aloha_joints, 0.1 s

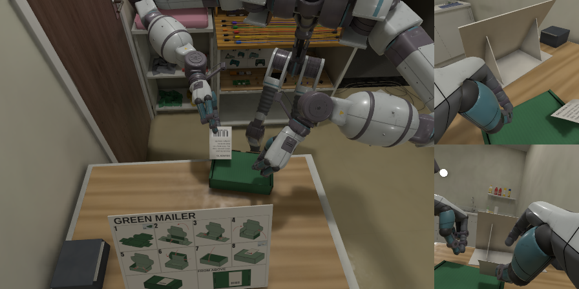R joints 87 80 -82 140 -20 -28 117, 591 -149 204, 45 58 -68, 77 13 62, 25, tips 21 25 153, 22 88 154, 9 54 93. L joints 97 48 -79 129 39 -71 98, 646 22 146, 4 -42 -91, -99 -11 1, 0, tips 20 -48 150, 26 -60 153, 9 -55 83. Torso joints 427. Base. Camera 1091 73 818, -56 -24 -79, -40 91 1
[1.697, 0.844, -1.381, 2.250, 0.687, -1.241, 1.718, 0.00, 0.020, -0.048, 0.150, 0.026, -0.060, 0.153, 0.009, -0.055, 0.083, 1.513, 1.390, -1.439, 2.444, -0.355, -0.492, 2.042, 0.21, 0.021, 0.025, 0.153, 0.022, 0.088, 0.154, 0.009, 0.054, 0.093, 0.427, 0.000, 0.000, 0.000]

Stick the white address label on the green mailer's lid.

[1.697, 0.853, -1.377, 2.253, 0.695, -1.237, 1.712, 0.00, 0.022, -0.058, 0.146, 0.029, -0.050, 0.149, 0.009, -0.055, 0.079, 1.520, 1.274, -1.454, 2.459, -0.317, -0.672, 1.944, 0.21, 0.022, 0.025, 0.153, 0.022, 0.088, 0.154, 0.009, 0.054, 0.093, 0.427, 0.000, 0.000, 0.000]
